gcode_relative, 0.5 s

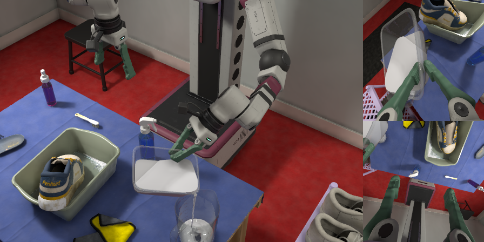R 523 74 407, 0 0 -100, 0 -100 0, 100. L 559 304 237, 61 -41 -68, -59 -81 -5, 3. Camera 1158 787 1075, -58 -45 -68, -60 80 -1

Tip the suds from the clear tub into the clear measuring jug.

T2 G91 G1 X3.2 Y0.2 Z2.4 A-2.6 B-0.1 C0.8 S0.1
